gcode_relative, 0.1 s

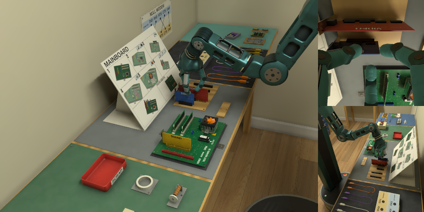R 513 98 85, 0 0 -100, -97 25 0, 32, tips 0 -24 153, 21 12 153, -21 12 153. Base. Camera -145 998 723, 57 -61 -54, -76 -65 -7

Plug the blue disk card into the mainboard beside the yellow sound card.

G91 G1 X0.5 Y0.2 Z-5.0 A0.0 B0.0 C0.0 S21.8
